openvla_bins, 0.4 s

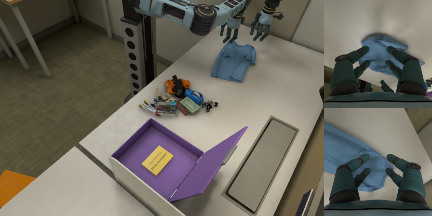R 348 -382 1245, -12 55 83, -14 -84 53, 36, tips 19 -26 131, 19 26 131, -19 26 131, -19 -26 131. L 511 -389 1243, -11 66 74, 6 75 -66, 36, tips 19 26 131, 19 -26 131, -19 -26 131, -19 26 131. Base. Camera 1563, 0 -64 -77

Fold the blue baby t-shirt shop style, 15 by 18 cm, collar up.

115 151 99 144 92 95 82 128 128 128 128 128 128 128 128 128 128 128 128 118 129 114 143 81 99 81 128 128 128 128 128 128 128 128 128 128 128 128 128 128 128
